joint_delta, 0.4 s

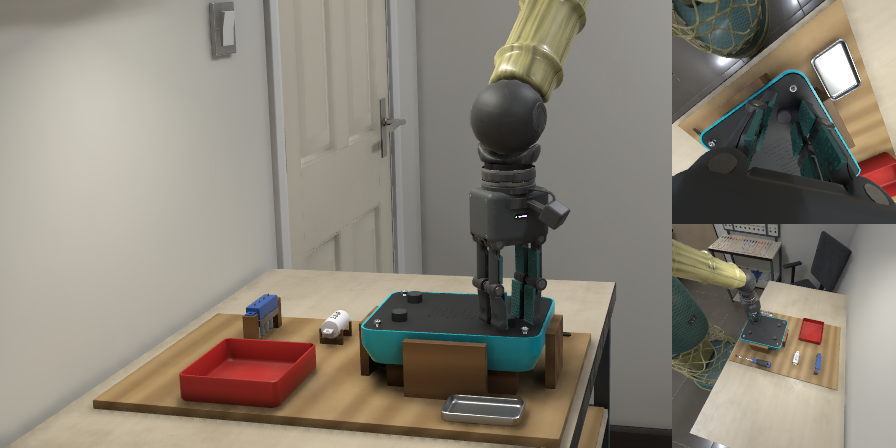R joints 147 7 47 121 -39 -47 124, 524 83 962, 0 0 -100, 81 59 0, 32. Torso joints 526. Base. Camera 394 1362 1339, 25 -95 -20, -97 -25 -4

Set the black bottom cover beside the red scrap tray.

R498499498499499502500500 B500500500
